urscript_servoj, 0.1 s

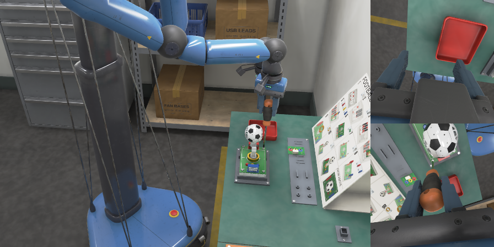R joints -49 49 38 0 -87 -62, 479 250 210, 0 0 -100, -93 -36 0, 33. L joints 36 -5 103 0 -98 0, 342 409 114, 0 0 -100, 59 -81 0, 82. Torso joints 832. Base. Camera 1123 -775 1045, -57 56 -60, 72 70 -3
servoj([-0.8618, 0.8521, 0.6718, 0.0018, -1.5235, -1.0812]) # right
rq_move(165) # right
servoj([0.6323, -0.0878, 1.7940, -0.0033, -1.7040, -0.0010]) # left
rq_move(31) # left
set_torso([0.832])
set_base([0.000, 0.000, 0.0000])

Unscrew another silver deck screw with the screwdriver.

servoj([-0.8620, 0.8599, 0.6584, -0.0003, -1.5257, -0.5749]) # right
rq_move(255) # right
set_base([0.000, 0.000, -0.0002])
